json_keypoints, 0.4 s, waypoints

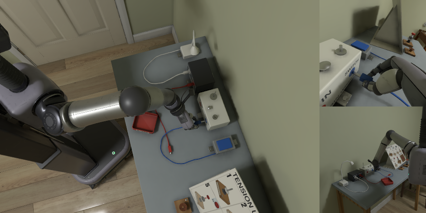R 448 -455 45, 46 -28 -84, -53 -85 0, 3, tips 13 28 104, 14 50 105, 5 38 53, -8 36 46. Base. Camera 166 -579 1154, 19 25 -95, 71 -70 -4
{"arm": {"points": [392.7, -420.7, 146.3, 453.7, -444.9, 45.1, 441.4, -464.6, 45.1], "thumb": [13.5, 28.3, 104.3], "index": [13.8, 50.1, 105.5], "middle": [5.4, 37.9, 53.1], "ring": [-8.3, 35.9, 46.4]}, "base": [0.0, 0.0, 0.000]}

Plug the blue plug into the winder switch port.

{"arm": {"points": [399.0, -423.4, 146.1, 459.2, -449.1, 45.0, 448.6, -466.1, 45.1], "thumb": [19.0, 64.8, 83.3], "index": [21.0, 15.0, 81.6], "middle": [5.4, 37.9, 53.0], "ring": [-8.3, 36.0, 48.4]}, "base": [-0.1, 0.1, 0.000]}
